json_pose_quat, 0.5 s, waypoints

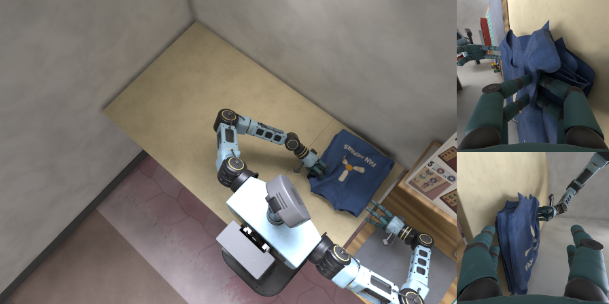R 381 -252 111, -4 96 -27, -1 27 96, 112, tips 19 -66 131, 19 66 131, -19 66 131, -19 -66 131. L 393 2 54, 4 -85 -53, -3 53 -85, 2, tips 19 11 128, 19 -7 127, -19 -9 128, -19 9 128. Base. Camera -130 -108 1700, 18 29 -94, 69 -72 -9
{"right": {"position": [0.381, -0.252, 0.111], "rotation": [0.012, 0.018, -0.797, -0.603], "gripper": 0.112, "thumb": [0.019, -0.066, 0.131], "index": [0.019, 0.066, 0.131], "middle": [-0.019, 0.066, 0.131], "ring": [-0.019, -0.066, 0.131]}, "left": {"position": [0.393, 0.002, 0.054], "rotation": [0.013, -0.023, 0.874, -0.484], "gripper": 0.002, "thumb": [0.019, 0.011, 0.128], "index": [0.019, -0.007, 0.127], "middle": [-0.019, -0.009, 0.128], "ring": [-0.019, 0.009, 0.128]}, "base": [0.000, 0.000, 0.000]}

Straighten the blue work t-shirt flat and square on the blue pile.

{"left": {"position": [0.392, 0.003, 0.076], "rotation": [0.013, -0.023, 0.863, -0.505], "gripper": 0.000, "thumb": [0.018, -0.014, 0.114], "index": [0.019, 0.026, 0.102], "middle": [-0.019, 0.026, 0.101], "ring": [-0.019, -0.027, 0.101]}}
